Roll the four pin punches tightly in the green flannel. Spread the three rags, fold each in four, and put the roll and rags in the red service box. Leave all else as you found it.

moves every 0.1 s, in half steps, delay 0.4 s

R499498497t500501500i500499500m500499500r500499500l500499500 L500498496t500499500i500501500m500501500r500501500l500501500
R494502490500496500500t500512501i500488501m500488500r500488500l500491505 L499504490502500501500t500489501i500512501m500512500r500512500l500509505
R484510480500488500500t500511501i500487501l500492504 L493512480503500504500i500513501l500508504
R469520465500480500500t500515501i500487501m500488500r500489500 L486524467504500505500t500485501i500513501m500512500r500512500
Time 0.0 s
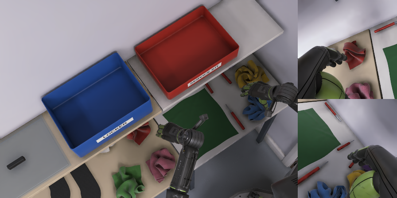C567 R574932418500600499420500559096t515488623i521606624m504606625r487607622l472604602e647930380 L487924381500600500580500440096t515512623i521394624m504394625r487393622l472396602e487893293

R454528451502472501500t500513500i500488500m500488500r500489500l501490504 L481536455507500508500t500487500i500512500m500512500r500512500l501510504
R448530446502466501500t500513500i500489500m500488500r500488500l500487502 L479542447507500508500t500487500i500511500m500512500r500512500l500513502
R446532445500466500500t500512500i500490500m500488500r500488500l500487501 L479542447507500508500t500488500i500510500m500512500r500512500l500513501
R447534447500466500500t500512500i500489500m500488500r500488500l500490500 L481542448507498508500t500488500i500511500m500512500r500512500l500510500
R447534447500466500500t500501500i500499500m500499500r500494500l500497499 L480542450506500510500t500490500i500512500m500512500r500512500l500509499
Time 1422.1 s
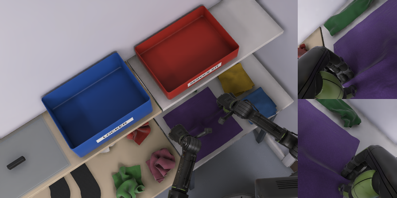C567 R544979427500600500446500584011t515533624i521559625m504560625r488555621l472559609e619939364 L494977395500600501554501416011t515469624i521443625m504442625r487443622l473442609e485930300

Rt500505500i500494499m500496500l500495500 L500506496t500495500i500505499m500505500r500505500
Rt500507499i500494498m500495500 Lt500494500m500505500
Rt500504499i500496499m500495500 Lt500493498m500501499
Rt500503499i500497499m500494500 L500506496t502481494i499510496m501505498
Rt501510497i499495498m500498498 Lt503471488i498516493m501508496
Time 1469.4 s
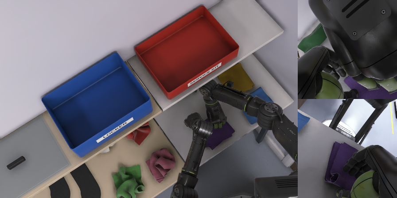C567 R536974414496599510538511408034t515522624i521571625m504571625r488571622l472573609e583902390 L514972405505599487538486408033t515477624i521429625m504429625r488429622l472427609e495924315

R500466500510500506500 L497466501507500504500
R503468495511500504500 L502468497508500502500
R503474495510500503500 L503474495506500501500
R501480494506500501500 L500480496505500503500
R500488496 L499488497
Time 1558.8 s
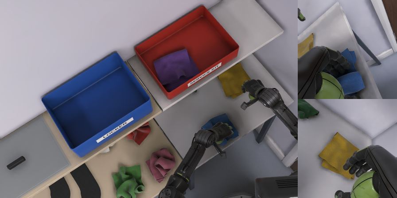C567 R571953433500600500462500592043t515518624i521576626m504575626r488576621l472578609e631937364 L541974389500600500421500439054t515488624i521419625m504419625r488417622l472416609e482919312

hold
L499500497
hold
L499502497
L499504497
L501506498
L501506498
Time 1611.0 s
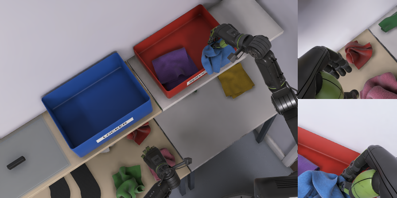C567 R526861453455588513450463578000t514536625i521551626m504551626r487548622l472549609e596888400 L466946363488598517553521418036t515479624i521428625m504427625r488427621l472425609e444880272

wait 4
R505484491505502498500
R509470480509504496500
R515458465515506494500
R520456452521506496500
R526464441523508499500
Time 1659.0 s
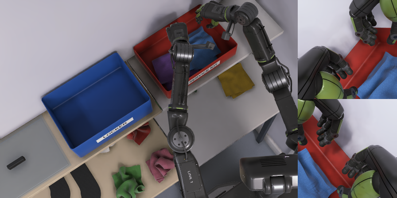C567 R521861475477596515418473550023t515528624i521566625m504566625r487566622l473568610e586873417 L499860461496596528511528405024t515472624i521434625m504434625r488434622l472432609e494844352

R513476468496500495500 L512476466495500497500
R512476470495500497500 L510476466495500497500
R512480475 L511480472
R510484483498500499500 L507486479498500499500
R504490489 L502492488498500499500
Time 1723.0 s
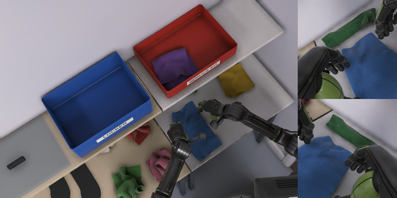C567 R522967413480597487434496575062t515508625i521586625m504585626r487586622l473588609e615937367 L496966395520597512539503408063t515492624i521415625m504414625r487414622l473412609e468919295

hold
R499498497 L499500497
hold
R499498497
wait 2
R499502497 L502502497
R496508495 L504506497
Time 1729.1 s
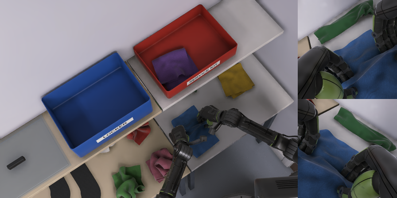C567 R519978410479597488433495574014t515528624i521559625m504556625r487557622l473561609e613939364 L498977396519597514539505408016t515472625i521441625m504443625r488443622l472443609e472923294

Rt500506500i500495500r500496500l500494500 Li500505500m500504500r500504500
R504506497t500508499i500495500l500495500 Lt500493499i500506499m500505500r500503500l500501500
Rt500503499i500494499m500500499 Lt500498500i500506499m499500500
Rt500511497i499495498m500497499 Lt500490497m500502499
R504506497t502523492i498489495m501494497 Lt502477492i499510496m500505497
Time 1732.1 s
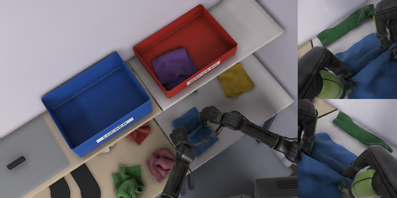C567 R519978410475597494434487574001t516535625i520550625m508550626r487547622l473549609e615940361 L498977396516597520539513409000t515463625i521448626m504448625r488453622l472451609e473925292

R504504497
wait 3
R502496497 L499496497
R502486497500502500500 L499486497
R502470497502502501500 L498472499
R503460495 L500460500
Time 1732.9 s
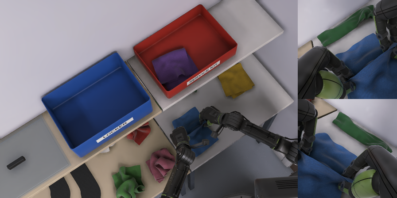C567 R519978410475597495434487574001t516535625i520551625m508550627r487547622l473549609e615941361 L498977396515597521539514409000t515463625i521448626m504448625r488453622l472451609e473926292

R505454496 L503454499
R505454496502500501500 L504456497
R505456496 L506456497
R506458494 L506456497
R506456494502500501500 L506456497502500501500
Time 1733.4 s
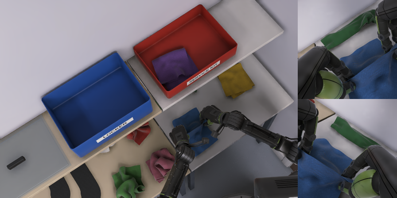C567 R519973409475597495434486574001t516535625i520550625m508550627r487547622l473549609e616941361 L498972396515597521539514409000t515463625i521448626m504448626r488453622l472451609e471924292

R507458495 L506458497e490484506
R509458496 L507458495502500501500e489484508
R509456496502500501500 L509456496502500501500
R510458494503500502500 L512458495503500502500
R512458495503500502500 L514456496
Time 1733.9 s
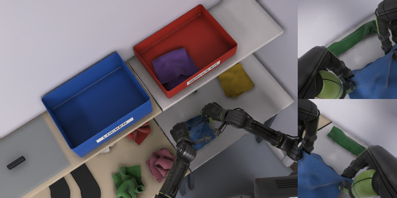C567 R520961409474596497435485574001t516535625i520550625m508550627r487547622l473549609e617939363 L499960396515597522539514409000t515463625i521448626m504448626r488453622l472451609e469921292

R513458493503500502500 L513460493503500502500
R513458493503500502500 L515458494505500503500
R515460494503500502500 L514458496504500505500
R514460496505500503500 L514460496
R510466494 L511466497503500502500
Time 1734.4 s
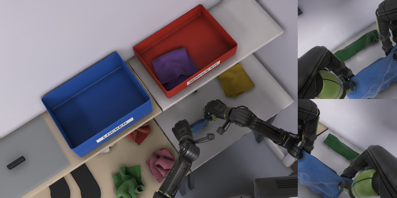C567 R523949408473596499435482574001t516535625i520550625m508550627r487547622l473549609e618938366 L502948395513596524539517410000t515463625i521448626m504448626r488453622l472451609e467918294

R507476495502500501500 L506476497
R504486497 L505488496
L502496497
hold
hold
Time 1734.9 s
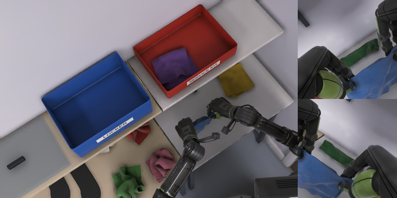C567 R526940407471596502435478573001t516535625i520551625m508550627r487547622l473549609e619937368 L505939394510596527539521410000t515463625i521448626m504448626r488453622l472451609e467917296

hold
hold
hold
hold
hold
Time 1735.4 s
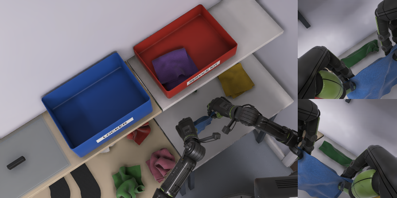C567 R527938407470595503436478573001t516535625i520551625m508550627r487547622l473549609e619936368 L505937394510596528538522410000t515463625i521448626m504448626r488453622l472451609e467916297

hold
hold
hold
hold
hold
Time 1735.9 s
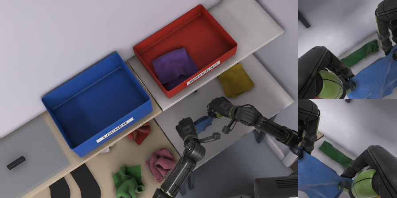C567 R527938407470596503436478573001t516535625i520551625m508550627r487547622l473549609e619936368 L505937394510596528538522410000t515463625i521448626m504448626r488453622l472451609e467916297

hold
hold
hold
hold
hold
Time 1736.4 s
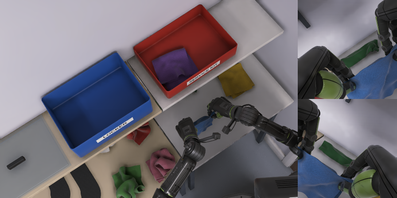C567 R527938407470596503436478573001t516535625i520551625m508550627r487547622l473549609e619936368 L505937394510596528538522410000t515463625i521448626m504448626r488453622l472451609e467916297

hold
hold
hold
hold
R505484498503500502500 L504484500503500502500
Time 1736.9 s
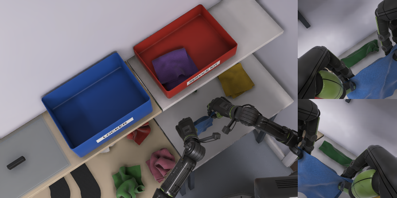C567 R527938407470596503436478573001t516535625i520551625m508550627r487547622l473549609e619936368 L505937394510596528538522410000t515463625i521448626m504448626r488453622l472451609e467916297

R511470501505500503500 L511468501505500503500e498488512
R516454504507500504500 L518452505507500504500e499482522
R520440505507500504500 L522442506507500504500
R522436506508498507500 L524436506507500504500
R522436506508498507500 L522434506509500505500
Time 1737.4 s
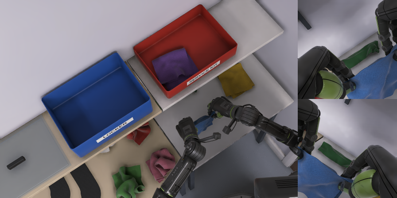C567 R527936407470595504436476573001t516535625i520551625m508550627r487547622l473549609e620936368 L506935394509595529538523411000t515463625i521448626m504448626r488453622l472451609e467916297

R522436506509500505500 L521434507509500505500
R520436505509500505500 L521436507509500505500
R520436505509500505500 L522436506508500507500
R522436506509500505500 L522436506508500507500e508468534
R522436506509500505500 L522436506509500505500e506464533
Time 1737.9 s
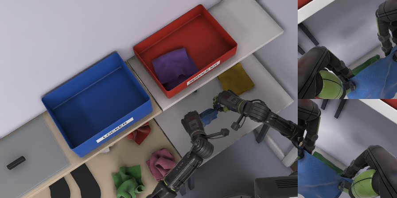C567 R533920410465593511437468571001t516535625i520551625m508550627r487547622l473549609e622933373 L511919397506593536537531413000t515463625i521448626m504448626r488453622l472451609e468911305

R519436506509500505500 L522436506509500505500e510472531
R518436505507500504500 L519436506509500505500e513472530
R518434505506500506500 L518436508509500505500e513468530
R516436509506500506500 L515436511509500505500e513464530
R515434511509500505500 L512434511507500504500
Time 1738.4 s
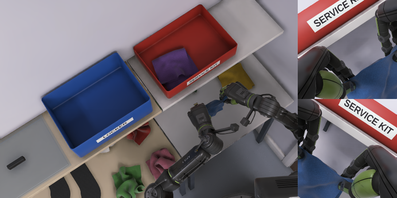C567 R538903412461590518439459568001t516535625i520551625m508551627r487547622l473549609e622927379 L517902399501590543535540415000t515463625i521448626m504448626r488453622l472451609e471904314

R515434511509500505500 L513434510507502504500
R513434510507500504500 L515434511507500504500
R513436510507500504500 L512434511509500505500
R513436510509500505500 L513436510509500505500
R513436510509500505500 L513436510507500504500
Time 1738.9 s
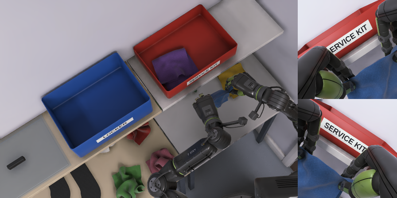C567 R542887415457587524441453565000t516535625i520551626m508551627r487547622l473549609e621919387 L521886403497587549534547418000t515462625i521448626m504448626r488453622l472451609e474895323

R513434510507500504500 L513434510507500504500e514454519
R513434510507500504500 L513434510509500505500
R513436510507500504500 L512438511509500505500
R509448508507500504500 L509448508507500504500
R507462504504500505500 L507462504i498519491
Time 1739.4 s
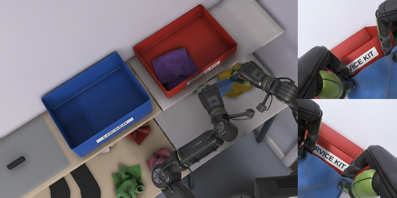C567 R546868420453583530443445561000t516535625i520551626m509551627r487547622l473549609e619909394 L525867407493583555531554422000t515462625i521448626m504447626r488453622l472451609e479884329

R503480499 L503480499
L499494497
hold
hold
hold
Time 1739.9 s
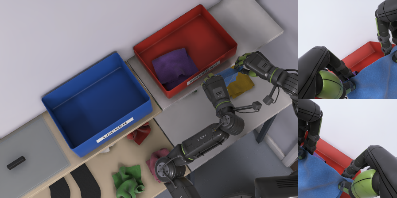C567 R549855423450580534445440558000t516536625i520551626m509551627r487547622l473549609e617899398 L528854410490580559529559425000t515462624i521448626m504447626r488453622l472451609e483874333

hold
hold
hold
hold
hold
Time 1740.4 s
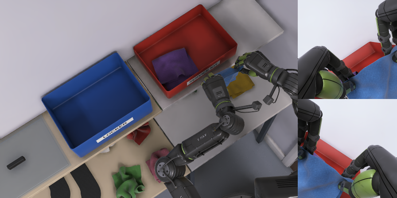C567 R549855423450579534445440558000t516536625i520551626m509551627r487547622l473549609e617899399 L528854410490580559529559425000t515462624i521447626m504447626r488453622l472451609e483873333

R498496495
hold
hold
hold
hold
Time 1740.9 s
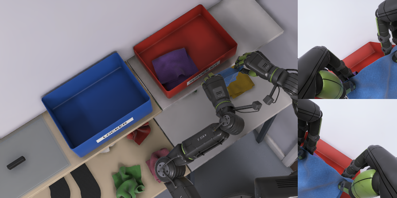C567 R549855423450579534445440558000t516536625i520551626m509551627r487547622l473549609e617899399 L528854410490580559529559425000t515462624i521447626m504447626r488453622l472451609e483874333

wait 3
B501500500
B509500500
B521500500
B531500500
B536500500
B532500500
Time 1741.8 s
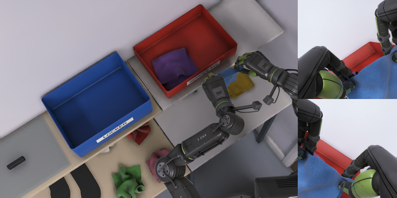C567 R549854423450579534445440558000t516536625i520551626m509551627r487547622l473549609e617899399 L528854410490580559529559425000t515462624i521447626m504447626r488453622l472451609e483874334

B522500500
B509500500
hold
hold
hold
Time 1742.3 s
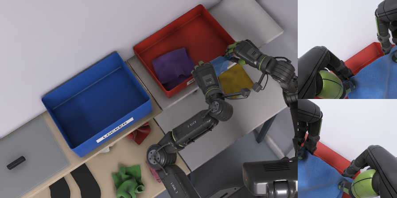C567 R541855435450580534445440558000t516536625i520551626m509551627r487547622l473549609e609899412 L520854422490580559529559425000t515462624i521447626m504447626r488453622l472451609e475874346

R491504509
hold
hold
L501496494
hold
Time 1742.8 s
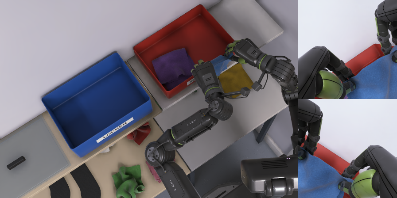C567 R541853436449579535445439558000t516536625i520551626m509551627r487547622l473549609e608899413 L520853423490579560529560425000t515462624i521447626m504447626r488453622l472451609e474873348

hold
hold
hold
L496500500
R498498499
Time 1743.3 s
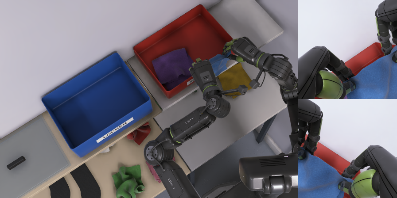C567 R539855438450579534445440558000t516536625i520551626m509551627r487547622l473549609e607899413 L518854425490580559529559425000t515462624i521447626m504447626r488453622l472451609e474873348

R496498503497500498500 L496498503497500498500
R494496510495500497500 L495496509495500497500
R490496522492500493500e495494504 L494496519492500493500e502482501
R488496530489500491500e486478508 L489498528491500492500e498470499
R487498532489500491500e489486508 L485498531488502493500e500472500
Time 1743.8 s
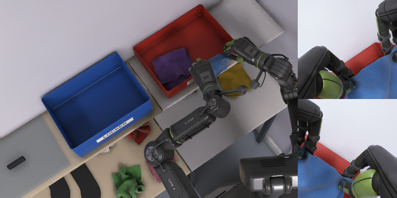C567 R539855438450579534445440558000t516536625i520551626m509551627r487547622l473549609e607899413 L518854425490580559529559425000t515462624i521447626m504447626r488453622l472451609e474874348

R485500531488500493500e493492505 L484502528488502493500e502476501
R484500528490500494500e485482506 L485500526492500493500e501474498
R483504527492500493500 L484504525494500494500e503484502
R482506524494500494500 L482508524494500494500e507494504
R482506524493500496500 L481508526494500494500e503490499
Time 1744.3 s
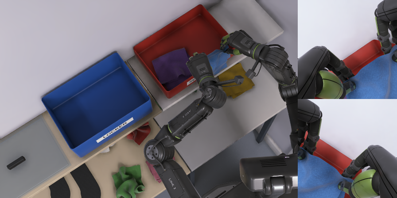C567 R537855445455585527442449563000t516535625i520551626m509551627r487547622l473549609e605895415 L516854432495585552532551420000t515462624i521447626m504447626r488453622l472451609e474868349

R482512524495500497500 L482514524493500496500e499482497
R483512522495500497500 L483512522495500497500e499486497
R484518521 L485516519497500498500e502490501
R485522519497502498500 L485524519497500498500e502496501
R487520520497500498500 L485522519497500496500e502498501
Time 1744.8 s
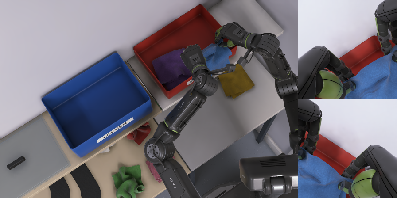C567 R532857453459589519439458567001t516535625i520551626m508551627r487547622l473549609e601891416 L512857440500589545534542416000t515462624i521447626m504447626r488453622l472451609e475864349

R486520517497500496500 L486522517497500496500
R488518514 L489516512497500498500
R491512509498500499500 L493512508e507500504
Le503496502
R499498497 L497498496
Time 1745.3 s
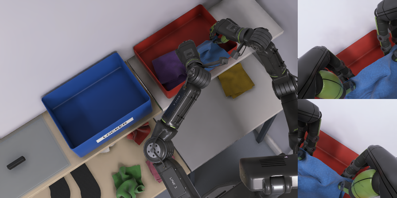C567 R528863460462591515438462569001t516535625i520551626m508551627r487547622l473549609e598891416 L507863447502591541536537414000t515462624i521447626m504447626r488453622l472451609e474861348

hold
hold
hold
hold
hold
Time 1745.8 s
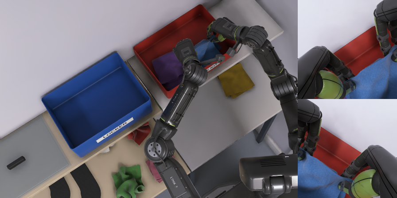C567 R526866462463592514437464569001t516535625i520551626m508551627r487547622l473549609e597891416 L506866449503592539536536414000t515462624i521447626m504447626r488453622l472451609e475861348

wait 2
R499498497 L499498497
R497502501498500499500 L496502500e502494501
R495504504 L494504503498500499500e501488498
R494504503498500499500 L494504503e505494503
R494504503 L495504504499500497500e505496503
R494504503499500497500 L495506504e505498503
R495504504 L494504503498500499500e507496504
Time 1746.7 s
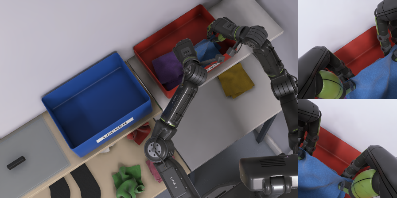C567 R526867463463592513438465570001t516535625i520551626m508551627r487547622l473549609e597891416 L505866450503592539536536414000t515462624i521447626m504447626r488453622l472451609e475861348

R496504503498500499500 L496504503e509498505
R495504504 L496504503e505496503
R494504503 L495506504
R494504503498500499500 L494504503499500497500
R494504503 L496504503
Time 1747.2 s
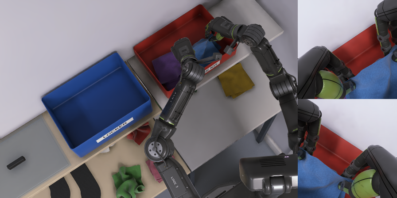C567 R525869465464593512437466570000t516535625i520551626m508551627r487547622l473549609e596891416 L504868452504593538537533413000t515462624i521447626m504448626r488453622l472451609e475859348

R494504503 L495504504498500499500e510494503
R496504503499500497500 L494504503e508492502
R496504503 L495504502e505496503
R495502504 L495504502498500499500
R495506504498500499500 L494506503
